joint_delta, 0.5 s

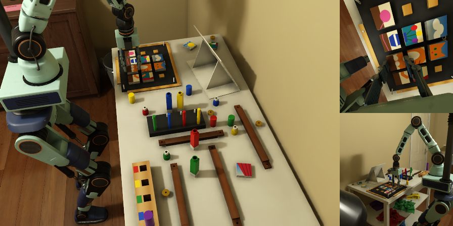R joints -12 30 14 128 -16 24 -51, 366 157 841, -1 1 -100, 100 0 -1, 49. Torso joints 357. Base. Camera 383 -996 1730, 9 68 -73, 98 -17 -4

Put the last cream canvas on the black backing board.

R487508489500492491511510 B500500500
